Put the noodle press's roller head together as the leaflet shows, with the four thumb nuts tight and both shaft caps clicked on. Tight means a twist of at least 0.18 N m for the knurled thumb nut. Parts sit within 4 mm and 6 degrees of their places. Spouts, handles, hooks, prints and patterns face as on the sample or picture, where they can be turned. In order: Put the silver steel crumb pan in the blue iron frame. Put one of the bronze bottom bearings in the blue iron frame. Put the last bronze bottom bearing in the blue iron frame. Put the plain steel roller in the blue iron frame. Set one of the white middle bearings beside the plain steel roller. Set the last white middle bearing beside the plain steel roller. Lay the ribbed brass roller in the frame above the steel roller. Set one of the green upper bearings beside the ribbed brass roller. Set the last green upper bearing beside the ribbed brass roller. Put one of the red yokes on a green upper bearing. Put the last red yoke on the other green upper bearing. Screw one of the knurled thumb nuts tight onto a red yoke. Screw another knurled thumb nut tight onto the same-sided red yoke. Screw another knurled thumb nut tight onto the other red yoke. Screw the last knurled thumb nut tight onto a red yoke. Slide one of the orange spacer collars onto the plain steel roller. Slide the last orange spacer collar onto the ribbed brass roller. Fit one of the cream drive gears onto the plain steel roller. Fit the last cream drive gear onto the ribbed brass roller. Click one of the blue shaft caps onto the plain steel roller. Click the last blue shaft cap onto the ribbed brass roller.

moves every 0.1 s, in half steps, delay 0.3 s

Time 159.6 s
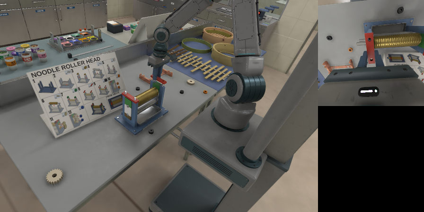C539 R514635465501600500435500424021e575515450

R500518500e495512515
R500510500
R502504501
hold
hold
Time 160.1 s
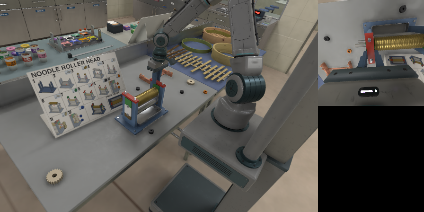C539 R514640465501600500435501424021e572517453

R500502500500500500512
hold
hold
hold
hold
hold
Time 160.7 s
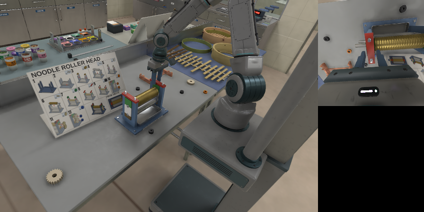C539 R514641465501600500435501424033e572518453

R500480500500498500500
R497462505500492500523
R482458531500474500500
R460466561500452500500
R443482586500438500500
R434494599500432500500
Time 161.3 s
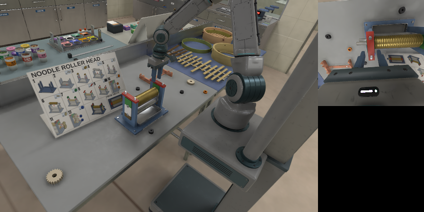C539 R513635466501600500439501421051e574516452

R432506604500430500500e474584583
R433522601500430500500e469592579
R442552587500430500500e461598568
R453582570502430501500e459600558
R469606543502430501500e468594549
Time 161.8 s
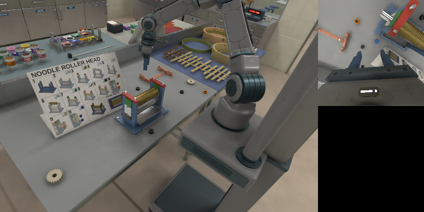C539 R497633491501600499495499400056e572530468

R486618520502430501500e477586540
R495616506502434501500
R498604499502442501500
R501576498501462503500
R500548500499480502500
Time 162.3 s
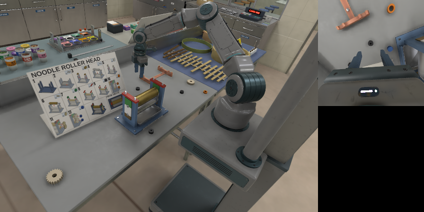C539 R488661504502600500562499422056e562561485

R502522501500492500500
hold
hold
hold
R500500500
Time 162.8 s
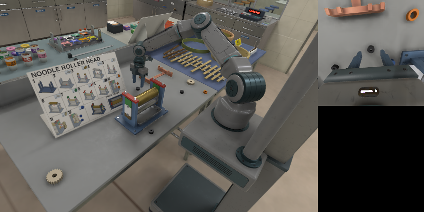C539 R488673504501600500576499435056e560568487

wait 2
R500510500
R500522500
R500532500
R499534502
R500530500e497524505
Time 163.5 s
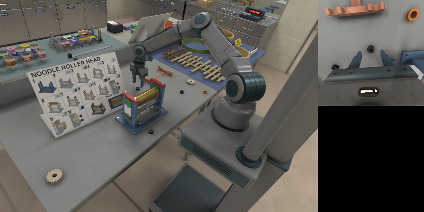C539 R488675504501600500576499435056e560570487

R500520500
R500510500
hold
hold
R500500500500502500460
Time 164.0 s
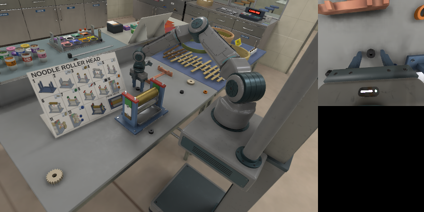C539 R488682504501600500576499435056e559574488

R500500500500502500460
R500500500500500500460
R500500500500500500474
hold
hold
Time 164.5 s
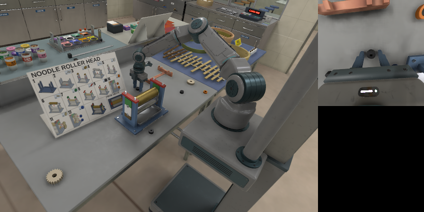C539 R488682504501600500576499435025e559574488

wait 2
R500482500500498500500
R500462500500492500500
R503440499500474500500
R501426498500454500500
R503412495500438500500e532460498
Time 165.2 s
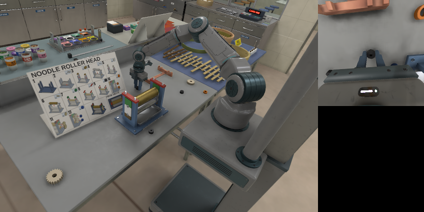C539 R488680504501600500577499436025e559573488

R505402489500430500500e538456497
R516404477500430500500e541450494
R524410461498430499500e545448491
R534422446498428499500e550450490
R540432435500428500500e553452489
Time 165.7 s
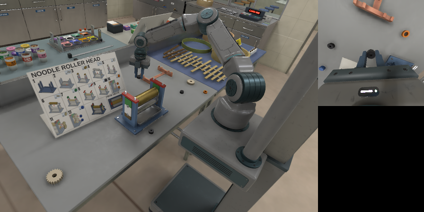C539 R489657503500600500598500481025e566563487

R543440428500428500500e553456489
R545446424498428499500e551462488
R548452423498428499500e549466487
R548456423498430499500e547472488
R541470431498436499500e539484493
